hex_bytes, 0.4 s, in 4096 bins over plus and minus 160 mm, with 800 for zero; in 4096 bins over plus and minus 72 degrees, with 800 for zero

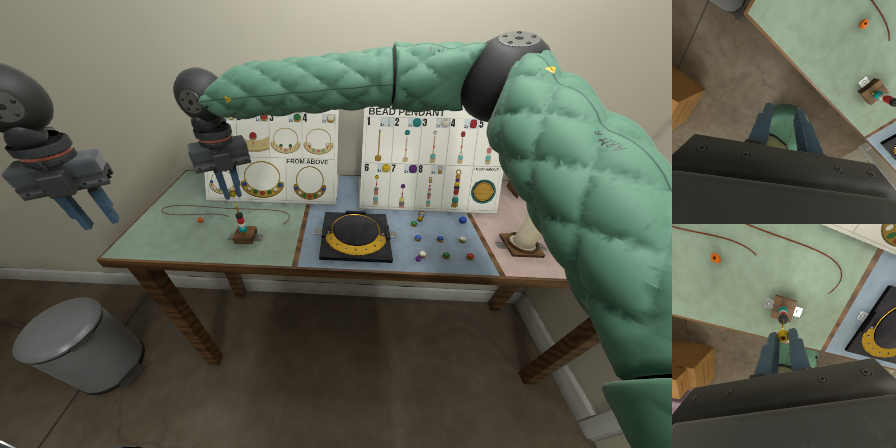R -242 337 498, 0 100 -1, 90 0 44, 15. L -443 308 365, 0 100 0, 89 0 45, 30. Head 7 41. Camera 488, 0 66 75, 100 -1 0

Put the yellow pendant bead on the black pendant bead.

8087DF82880380B7F5EBC7FC7FC7FE8008007FFB9A800800
